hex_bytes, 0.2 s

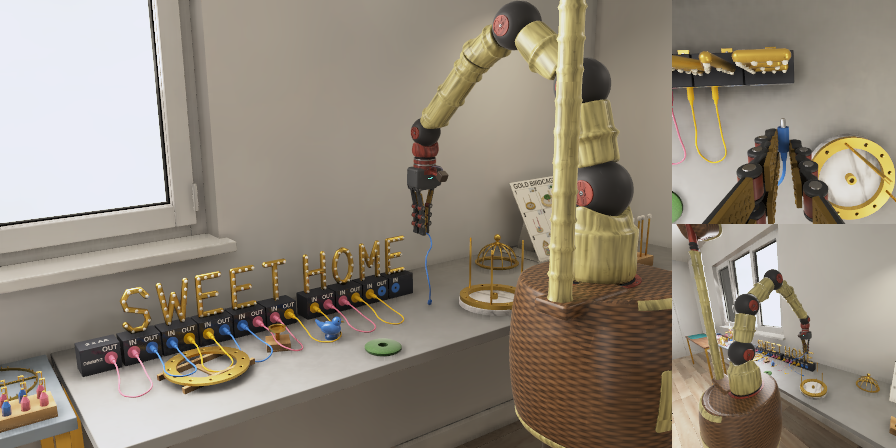R 238 444 1853, -3 100 5, 84 -1 54, 10. Base. Camera 671, -1 22 97, 100 3 0

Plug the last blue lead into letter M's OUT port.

7A36AFA29800800800FFF800800800
